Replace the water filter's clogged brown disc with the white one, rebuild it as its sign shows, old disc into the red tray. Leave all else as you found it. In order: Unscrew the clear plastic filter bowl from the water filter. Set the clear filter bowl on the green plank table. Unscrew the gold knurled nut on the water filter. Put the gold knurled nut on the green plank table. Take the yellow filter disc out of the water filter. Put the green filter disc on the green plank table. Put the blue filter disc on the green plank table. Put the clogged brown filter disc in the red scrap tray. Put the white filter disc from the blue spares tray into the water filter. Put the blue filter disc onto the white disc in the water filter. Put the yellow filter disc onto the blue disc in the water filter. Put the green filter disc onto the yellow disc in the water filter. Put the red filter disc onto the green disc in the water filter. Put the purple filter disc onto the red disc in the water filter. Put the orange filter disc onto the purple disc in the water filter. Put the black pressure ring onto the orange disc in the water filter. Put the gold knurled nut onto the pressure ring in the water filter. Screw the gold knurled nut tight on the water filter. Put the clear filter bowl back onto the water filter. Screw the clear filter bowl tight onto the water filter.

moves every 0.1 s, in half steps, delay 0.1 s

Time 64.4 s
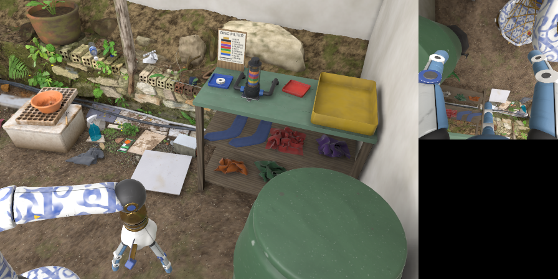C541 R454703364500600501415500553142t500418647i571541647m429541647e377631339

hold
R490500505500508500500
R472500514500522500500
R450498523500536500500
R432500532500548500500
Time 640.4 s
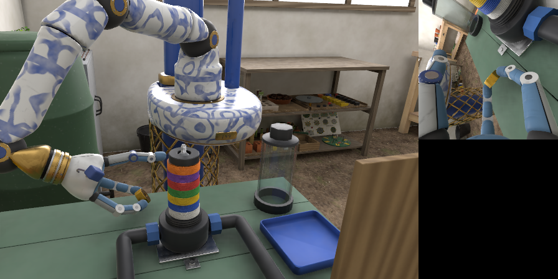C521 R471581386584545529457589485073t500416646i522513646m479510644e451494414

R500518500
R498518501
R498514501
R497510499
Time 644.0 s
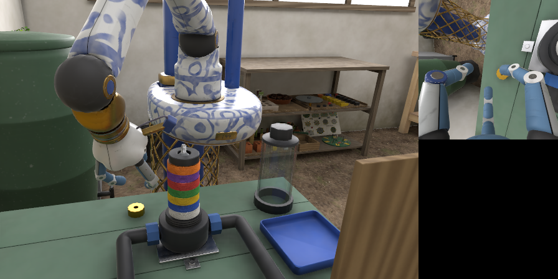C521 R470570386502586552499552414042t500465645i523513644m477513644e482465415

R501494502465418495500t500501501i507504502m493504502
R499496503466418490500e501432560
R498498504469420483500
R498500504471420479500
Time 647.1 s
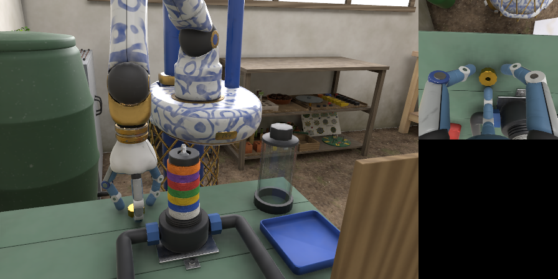C521 R468589386500600500598500480052t500466646i529517646m471517646e468456428

Rt500508500i493496500m507496500
Rt500511500i490494500m510494500
Rt500512500i490494500m510494500
Rm507496500
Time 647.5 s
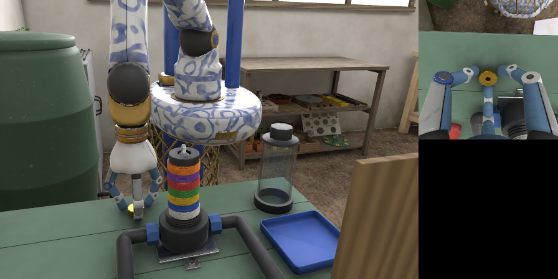C521 R468589386500600500598500480032t500476646i521512646m479512647e468456428

Rt500505498i493496497m507496497
Rt500510495i487492493m514492493
Rt500514493i482490490m519489489
R500496500i483491491m517490490
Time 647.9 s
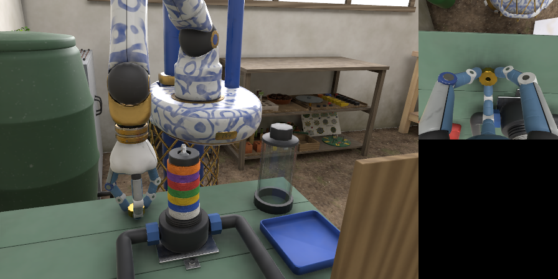C521 R468589386500600500598500480027t500479646i518510646m481511646e468456428

R500484500
R500472500m516490491
R500466500
R500464500t500514493i482491490m517489490
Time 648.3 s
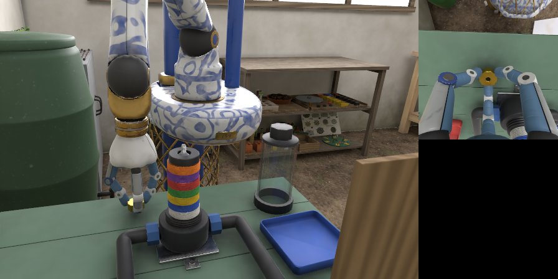C521 R468584386500600500598500480026t500479646i518510646m481511646e468453431

R499464503t500516492i480489488m520488488
R500466500t500518491i478488487m522486487
R500480500t500519491i477487486m524486486
hold
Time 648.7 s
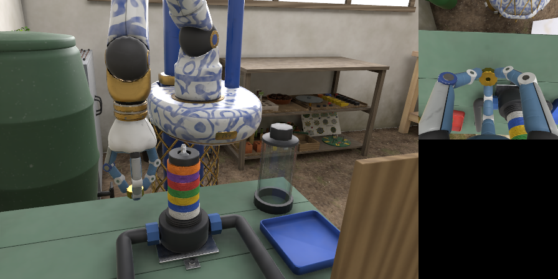C521 R468578386500600500598500480026t500479646i518510645m481511645e469449435

hold
R500478500500492500500
R502452499500480500500
R507428495500452500500
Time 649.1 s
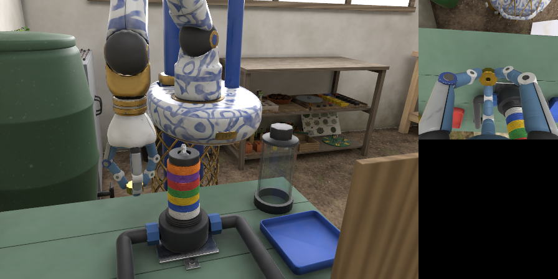C521 R468573386500600500599500487026t500479646i518510645m481511646e469447438

R512416489502424499500
R524412481503410501500
R535414473501406502500
R545422464502406499500
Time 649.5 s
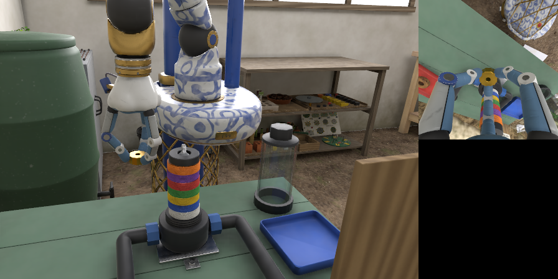C521 R473554382499600500588501548026t500479646i518510645m482511646e470441447

R552430456502408499500
R559436452502410499500
R562440450500412500500
R559452452500412500500m523485485
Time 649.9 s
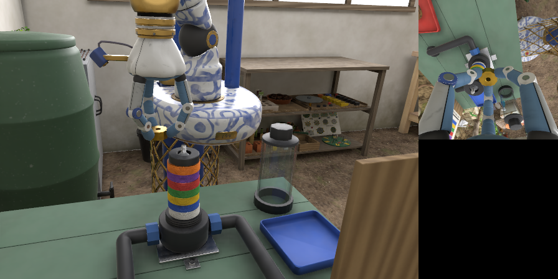C521 R486539372500600500537500593026t500479646i518510645m482511646e470442444

R552466459502412499500
R536498471502420499500
R519524485500438500500e472532473
R508522494499466498500e473522485
